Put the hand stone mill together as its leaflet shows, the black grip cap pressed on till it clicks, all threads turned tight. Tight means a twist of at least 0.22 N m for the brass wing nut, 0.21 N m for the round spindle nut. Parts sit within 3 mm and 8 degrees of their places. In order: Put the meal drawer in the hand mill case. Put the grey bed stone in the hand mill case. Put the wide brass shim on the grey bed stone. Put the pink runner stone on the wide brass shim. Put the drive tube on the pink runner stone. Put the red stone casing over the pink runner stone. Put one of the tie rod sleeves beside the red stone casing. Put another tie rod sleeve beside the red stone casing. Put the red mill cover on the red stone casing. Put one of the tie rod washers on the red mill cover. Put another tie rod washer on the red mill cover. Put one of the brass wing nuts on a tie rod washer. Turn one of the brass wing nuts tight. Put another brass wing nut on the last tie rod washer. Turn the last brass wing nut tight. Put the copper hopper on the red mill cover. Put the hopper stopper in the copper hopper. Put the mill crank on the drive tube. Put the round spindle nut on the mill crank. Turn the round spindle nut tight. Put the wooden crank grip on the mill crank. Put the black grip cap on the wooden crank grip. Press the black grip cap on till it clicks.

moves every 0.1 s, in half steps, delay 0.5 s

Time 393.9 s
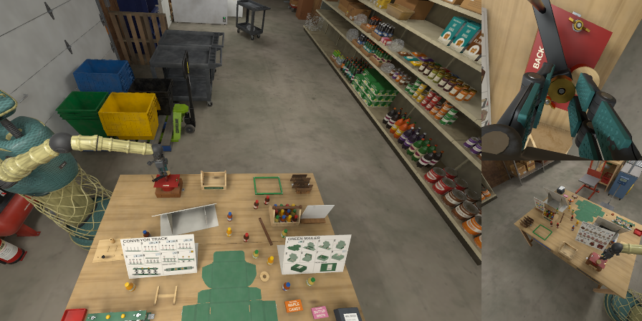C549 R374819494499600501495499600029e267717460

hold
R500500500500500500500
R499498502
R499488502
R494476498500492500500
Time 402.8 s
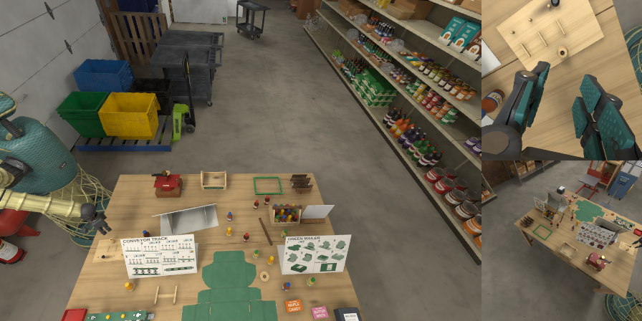C549 R303839385500600500424500565039e219700367

Re499500502
hold
R499502502
R497520503
R497544503
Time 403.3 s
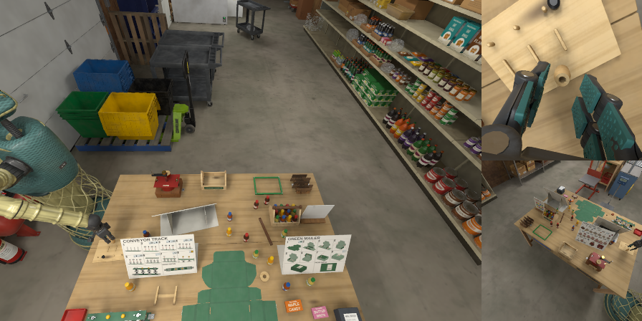C549 R302857383500600500423500564039e227707366

R499556502
R500558500
R500544500
R499526502
R499510502
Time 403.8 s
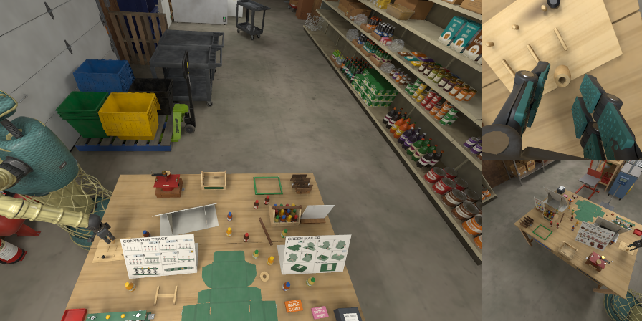C549 R301859383500600500423500564039e228708367

hold
hold
R500500500500498500471
hold
hold
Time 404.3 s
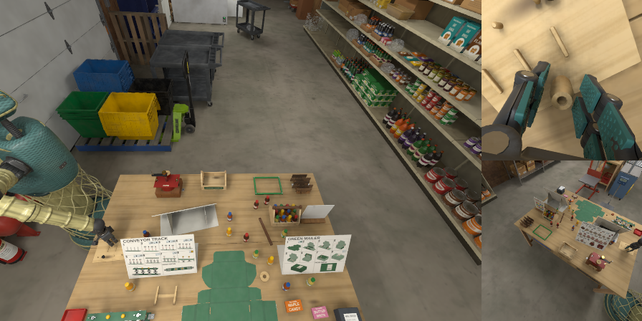C549 R301872383500600500423500564039e236715368

hold
hold
hold
R499480502
R499456502
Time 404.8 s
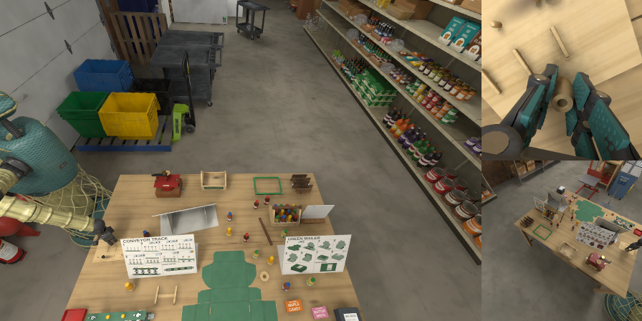C549 R301872383500600500423500563021e236715368

R502426507500502500500
R508406517e455452498
R516394535500502500500
R525390554500504500500
R535396571499506502500
R542406585499506502500
R547422595499508502500e515468554
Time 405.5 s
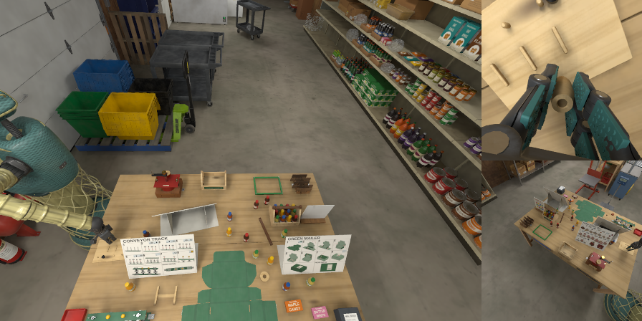C549 R302861384500600500423500564021e228707368

R550432602502508501500e522474558
R550444606502508501500e530480566
R553450611500510500500e535484571
R555456614500510500500e538488574
R555460612500508500500e540492577
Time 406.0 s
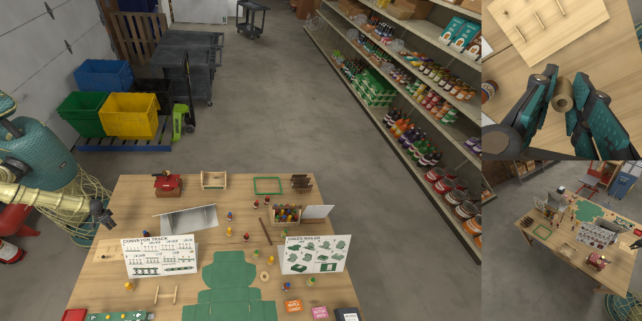C549 R309836399500600499426501567021e225695377

R555462612501508498500
R555460614502510499500
R553460613502510499500
R555462614500510500500
R555462614500510500500e537510580
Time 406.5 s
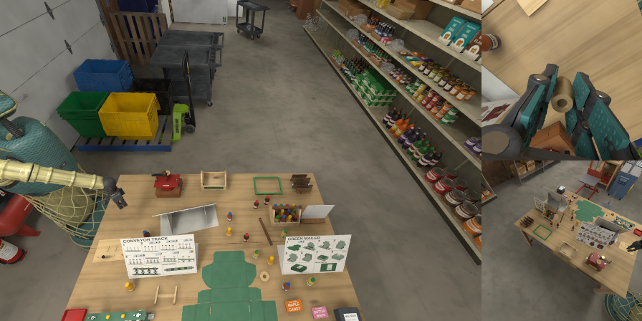C549 R324819431499600499432500574021e235689400

R555460614501508498500e534514575
R554460609501508498500
R552464609501510498500
R547474597501508498500
R537486580500506500500
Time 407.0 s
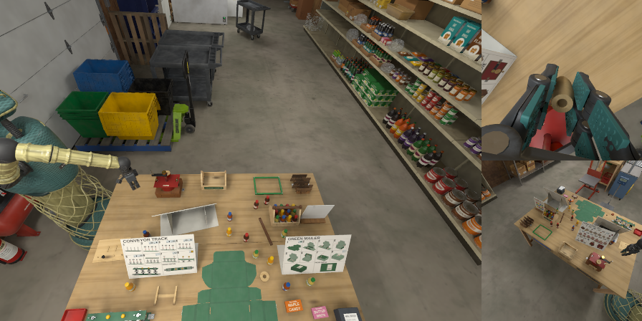C549 R337809458499600499438500579021e243689419

R522504549
R513516522502502499500
R505512505
R500504500
hold
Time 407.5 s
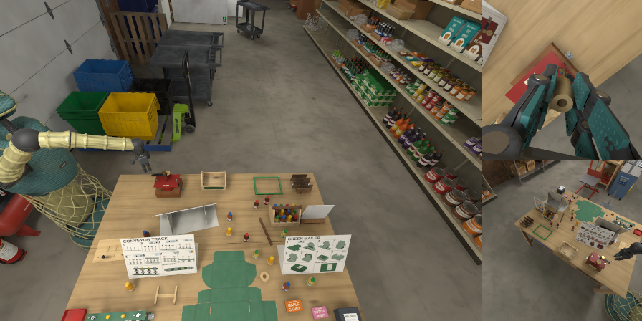C549 R351800488500600499445500584021e252694440

hold
R495502497
R489506493
R488508491502500499500
R487508493
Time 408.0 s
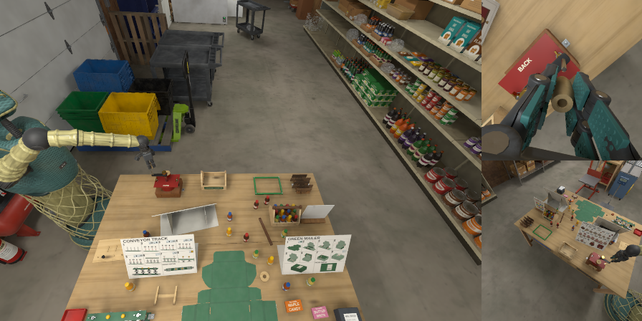C549 R355802495500600500447500585021e255698446

R493506496502500499500
R496506499
R498506499
R498508499
R500508500
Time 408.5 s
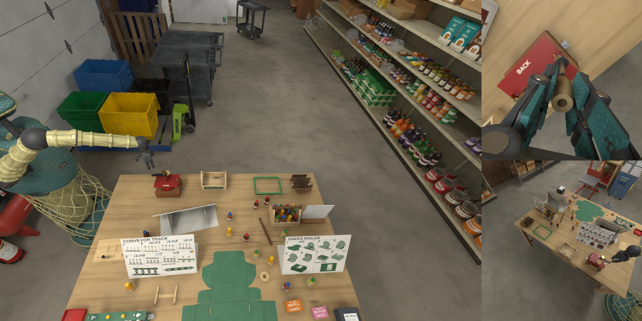C549 R353803493500600501447499585021e254696444

R500508500
R500506500
R499506502
R499504502
hold
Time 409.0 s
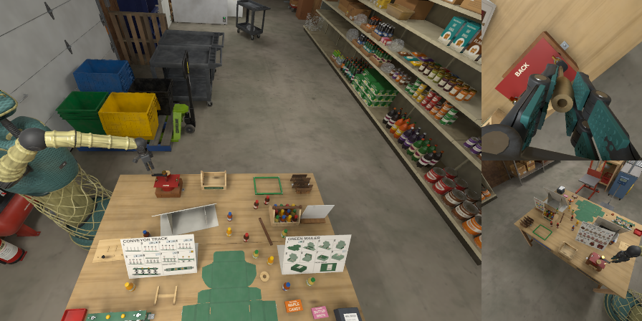C549 R352805493501600502447499585021e254696443

hold
R500522500
R500544500e516520496
R500556500e519524497
R499554502e518522501
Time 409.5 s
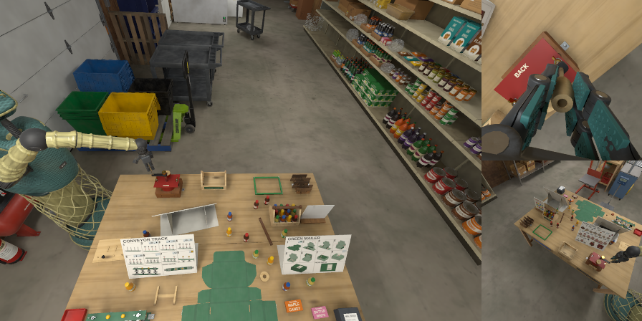C549 R352806493501600502447499585021e254697443

R498540501
R498524501500500500517
R499510502
hold
hold
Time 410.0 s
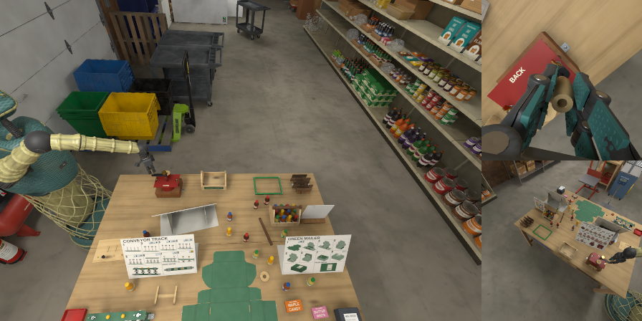C549 R352817493500600502447499585021e258702443

hold
hold
hold
R500474500
R500450500
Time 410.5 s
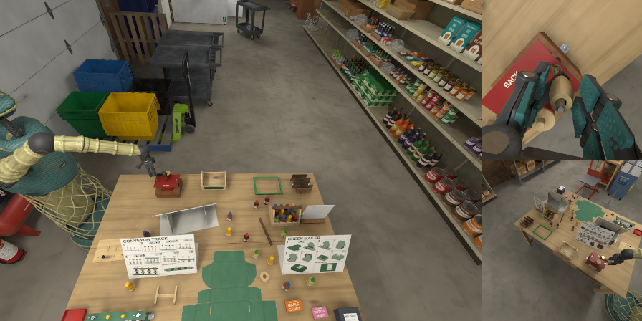C549 R352820493500600502447499585038e259703444

R499432498
R495434495
R490456477500502500500
R480480451500506500487
R466508419500508500500
R455528397499510502500e470478432
R448542385499512502500e474484427
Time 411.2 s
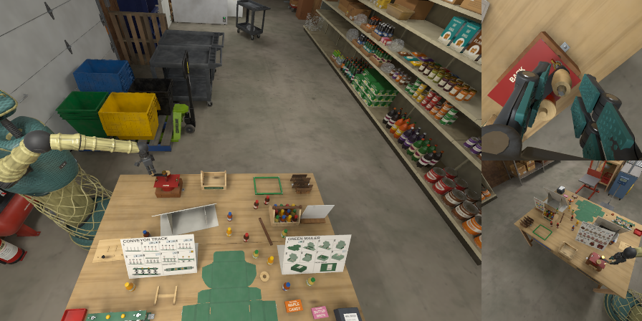C549 R352811493501600502447499585038e256699443

R450546383500512500500e471486430
R450546383500512500500e472488433
R448548385498512501500e476494436
R448546385498512501500
R448548385499512502500
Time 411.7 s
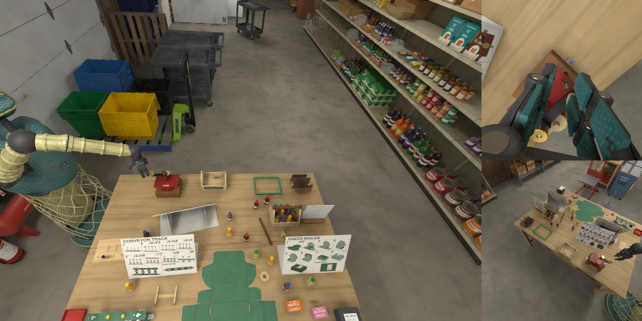C549 R345809477501600502452499588025e249692432

R448546383499510502500
R448548383498510501500
R450546385498512501500
R450546385498512501500
R450546385498512499500e476514436
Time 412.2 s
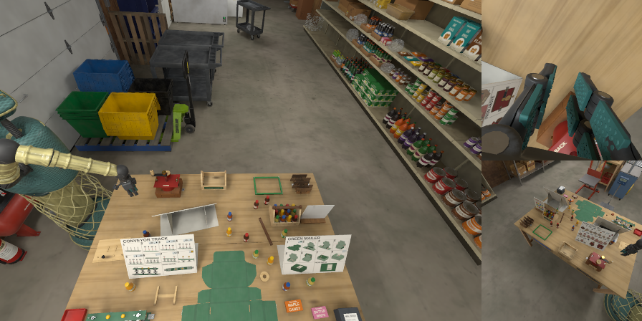C549 R330823442501600502463499593025e240689410

R448548385498512499500
R448548383498512501500
R448546385498512501500
R450546385498512499500
R450546385498512499500
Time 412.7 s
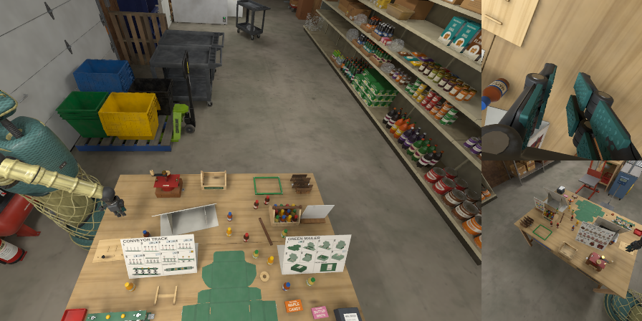C549 R316836410500600501473499596025e234692393

R451548390498510501500e475534438
R458548402498510501500e479536441
R471544430e492530461
R484536460498504499500e505522481
R493520488e507512496
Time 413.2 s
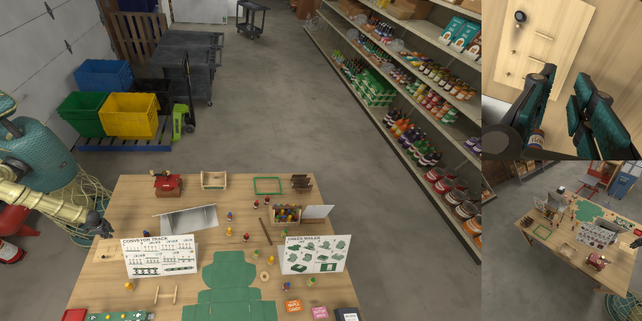C549 R304848381500600501483500599025e228696380

Re503502503
R499498502500500500500
hold
hold
hold
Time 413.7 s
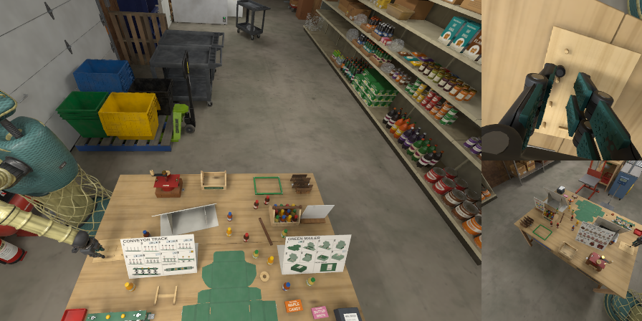C549 R294860359500600500490500600025e224705366

hold
R499496502
hold
hold
hold
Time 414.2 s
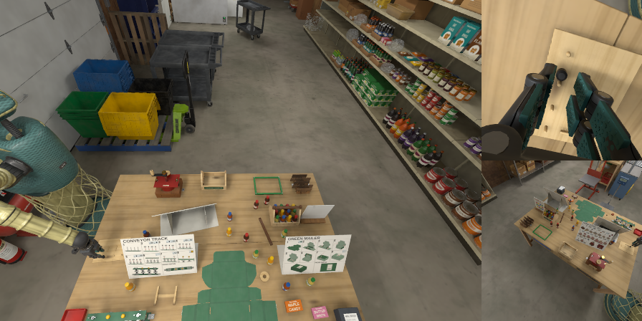C549 R294861358500600500491500600025e224706366

R501522502
R503546503
R504560501
R502558501
R498544501
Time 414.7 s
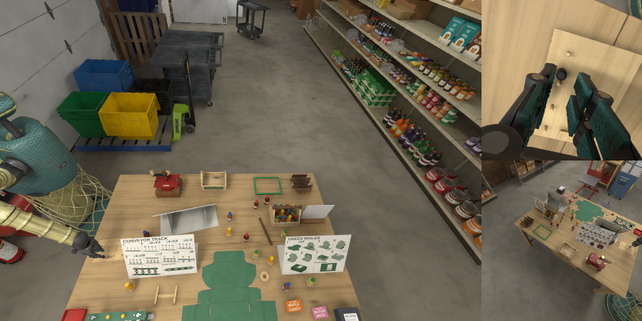C549 R294861359500600500491500600025e224705366

R499524502
R499508502
R499502502
hold
R500500500500500500475
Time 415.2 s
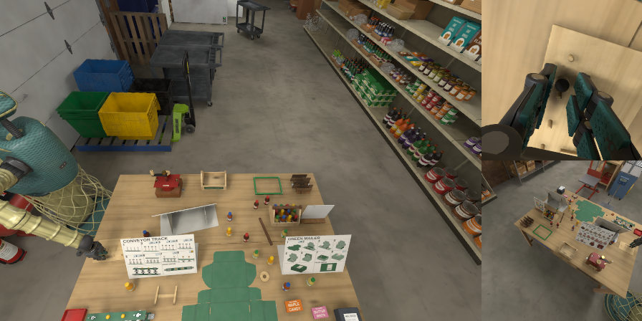C549 R294873359499600500491500600025e231713366

hold
hold
hold
R499498502
hold
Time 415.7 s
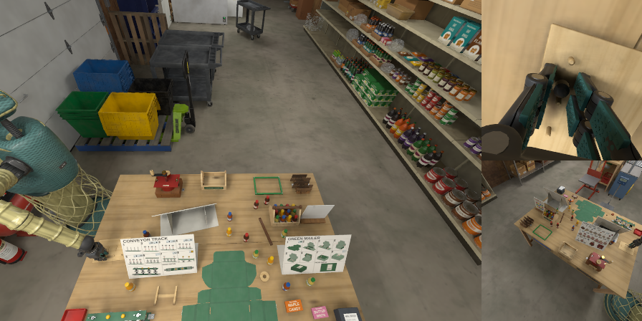C549 R295876359500600500491500600025e233715365

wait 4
R500500500
hold
hold
hold
R499478502
R499454502
R504422509
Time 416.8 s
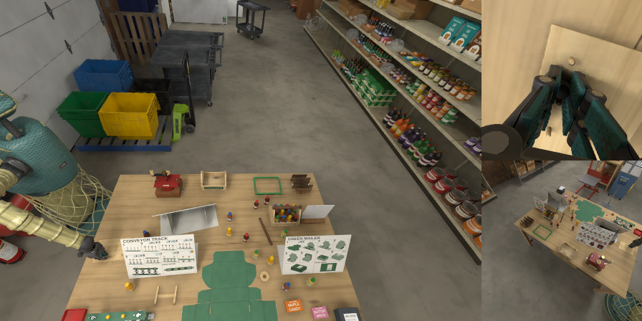C549 R294876359500600500491500600013e233715365

R509400521
R518386542
R529386562e470432542
R539398581499502502500e486442552
R547412597
R552428607
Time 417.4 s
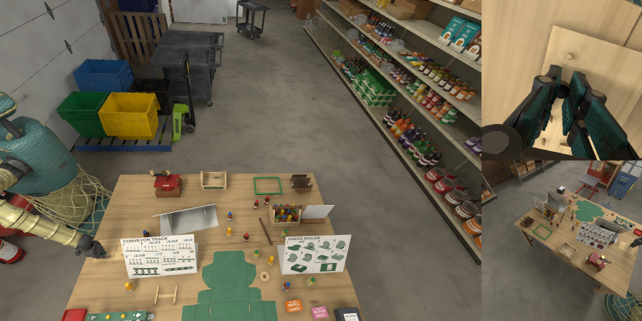C549 R295864360500600500491500600013e226705368

R555438614
R556450618502502501500
R556458618e532486566
R557464621e534490567
R557466621501502498500e535494571
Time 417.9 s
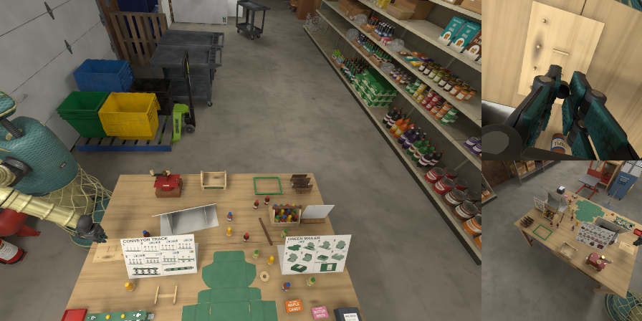C549 R303839377500600499491501600013e223692380

R559466621e534496573
R557464621e533500571
R559464621502502501500
R557466621
R559466621
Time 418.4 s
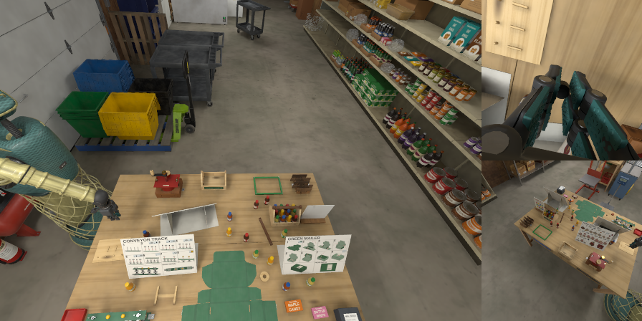C549 R318825408499600500492500600013e231686400

R558466623501502498500
R557466621
R556466618e531522570
R558466619e532528568
R556468616501502498500e533530571
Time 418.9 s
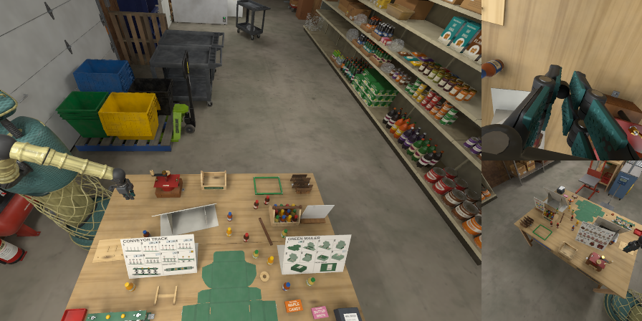C549 R333816441499600500494500600013e240686421

R550476606e530532566
R540488589e528534557
R525506554e520526534
R514516526e514518516
R504514507e507508504
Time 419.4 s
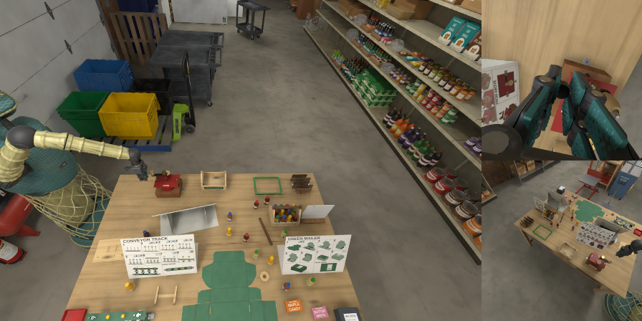C549 R350805477499600500496500600013e251693446

Re502502501
hold
hold
R492500498
R486502498
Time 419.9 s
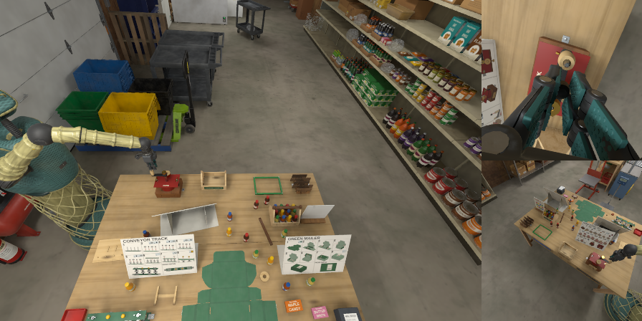C549 R358805493500600500496500600013e256699455

R480502499
R478502498
R480502499
R484504500502502501500
R488504499
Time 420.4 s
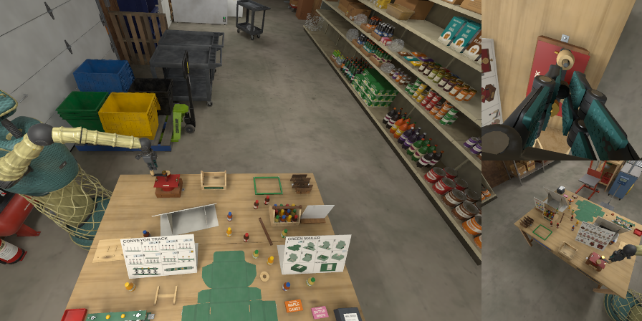C549 R357806493500600500496500600013e255698454

R494502498500500500500
R498502499
R499506502
R499508502
R500508500
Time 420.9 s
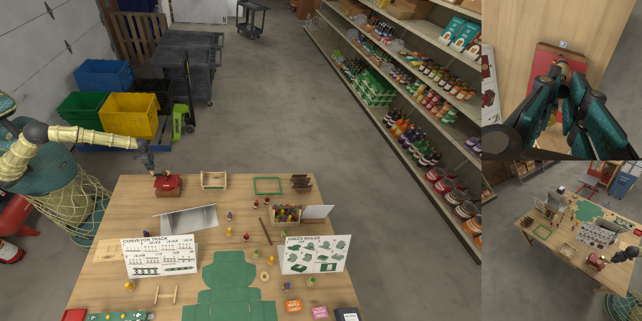C549 R352807493500600501497499600013e252695453

R500506500
R500506500
R500504500
hold
hold
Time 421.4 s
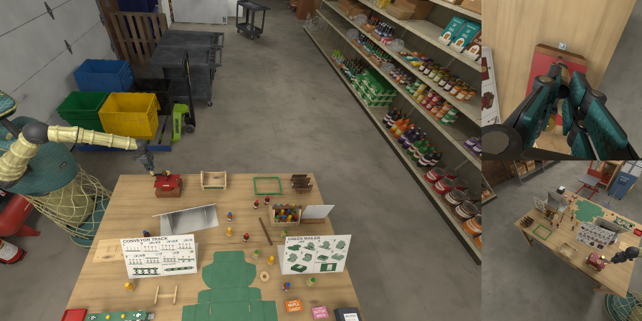C549 R352808493500600500497500600013e252695454

R498502499
R500506500
R500508500
R500508500
R500506500
R500504500
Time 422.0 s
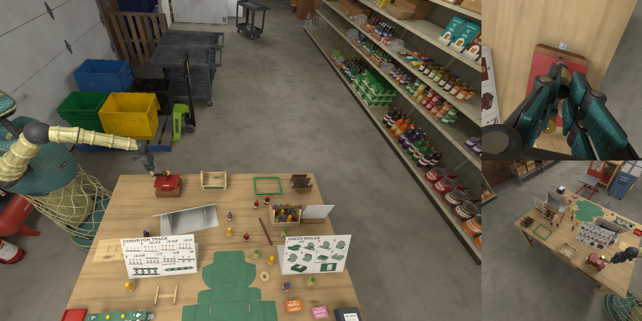C549 R352809493501600500497500600013e253695454

R500504500
R500506500
hold
hold
R500504500
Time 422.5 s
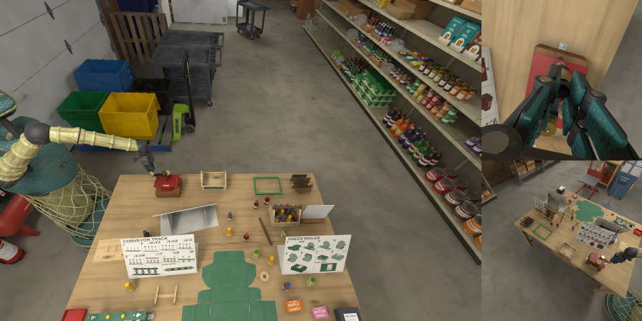C549 R352811493501600500497500600013e253696454

R500500500
R500496500
R500492500
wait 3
R498482501
R498466501
R498472501
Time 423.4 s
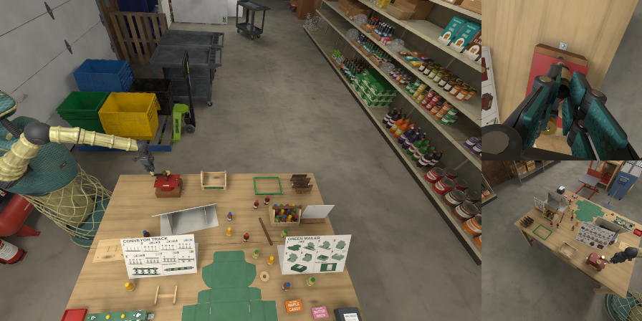C549 R352810493501600500497500600013e253696454

hold
R502500501
hold
hold
R498500499
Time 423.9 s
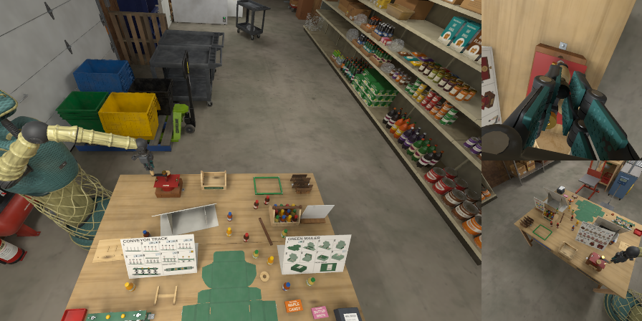C549 R351805493501600500497500600013e251694454

R499504498
R499508496
R501508498
R500506500
R499506502
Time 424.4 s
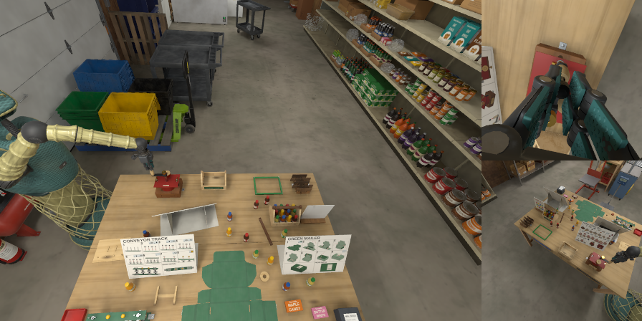C549 R352805493501600500497500600013e251694454

hold
R500504500
hold
hold
hold
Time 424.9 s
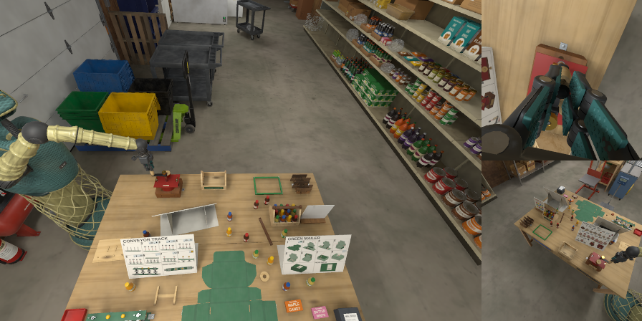C549 R352807492500600500497500600013e252694454

R498500499500500500510
R498500499500500500503
R500500500
R502500501
R501502502
hold
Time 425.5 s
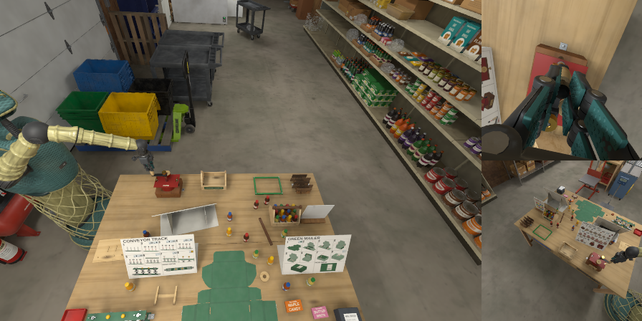C549 R352808492501600500497500600015e252695454

R498500501
R496500499
hold
R501500498
hold
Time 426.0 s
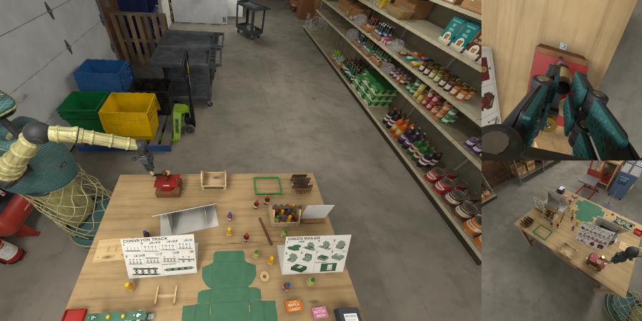C549 R352808493500600500497500600016e252695454

R502498501
R499500502
R499504502
R500506500
R500506500
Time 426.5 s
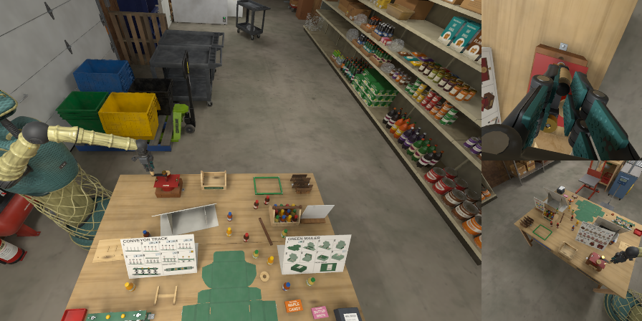C549 R352808492501600500497500600016e252695454

R498504499500500500483
R498502499
hold
hold
hold
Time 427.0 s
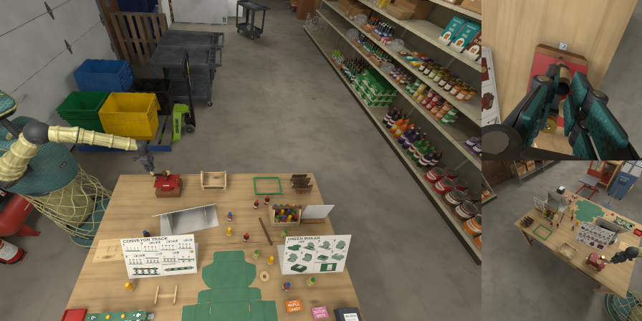C549 R352809492501600500497500600016e253695454

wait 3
R500504500
R499506502
R499510502
R499512502
R500514500
R500514500
hold
hold
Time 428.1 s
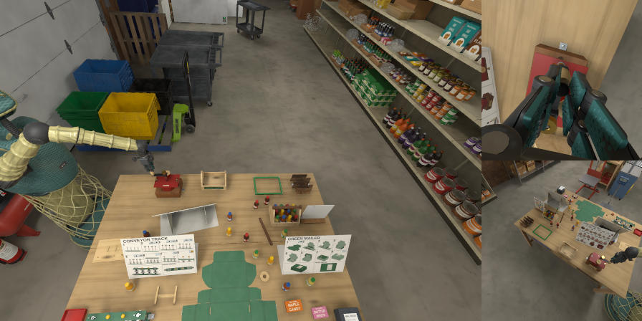C549 R352810493501600500497500600014e253695454

hold
R500508500
R500502500
R498496499
R498492499
